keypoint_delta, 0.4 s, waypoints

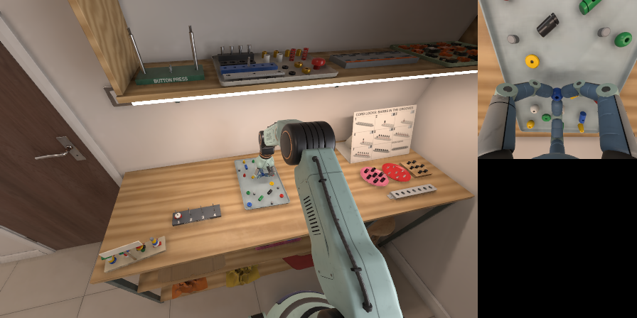R 127 732 605, 0 100 0, -95 0 30, 15, tips 0 -16 131, 13 8 131, -13 7 131. Base. Camera 774, 0 71 71, 100 0 0

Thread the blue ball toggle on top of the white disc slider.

R420478454485500504513500495t500503498i495497497m506497497 B500500500
